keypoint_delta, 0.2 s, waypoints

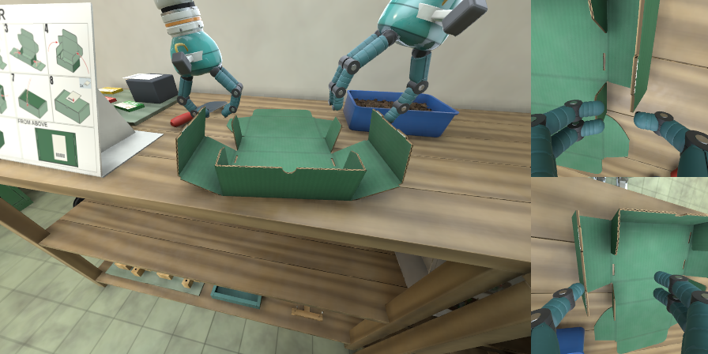R 167 106 309, -24 97 3, -97 -24 -1, 88, tips 0 -54 146, 12 51 146, -12 51 146. L -108 158 396, 16 99 4, -99 16 6, 32, tips 0 24 129, 12 -24 130, -12 -24 130. Base. Head 4 40. Camera 239, 0 65 76, 100 0 0

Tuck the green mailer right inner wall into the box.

R444501485516496527507507496t500500499i500501500m500500500 L536495511478496520469508521t500498501i500504500m500504500 B500500500 E500499
